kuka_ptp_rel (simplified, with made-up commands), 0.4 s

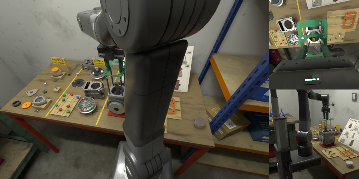R joints -39 10 92 -1 77 -140, 392 183 1141, 2 0 -100, -2 -100 0, 51. Torso joints 474. Base. Head 9 46. Camera -90 13 1517, 69 10 -72, 15 -99 0

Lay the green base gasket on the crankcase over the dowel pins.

PTP_REL {A1 -0.07, A2 0.53, A3 0.99, A4 -0.01, A5 -1.52, A6 0.09}
GRIP(52.8)
